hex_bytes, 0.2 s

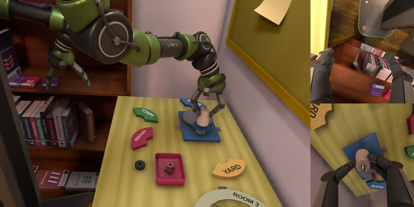R 207 433 684, 0 100 0, -95 0 32, 24, tips 0 -21 145, 12 20 146, -12 22 146. L -311 426 809, 9 100 3, -95 10 -28, 126, tips 0 75 145, 12 -74 147, -12 -74 147. Camera 1339, 4 51 86, 100 -7 0

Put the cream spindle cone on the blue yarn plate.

800800800800800800CB380077D82280086981780088381C800800800800800800000800800800800800800800800800
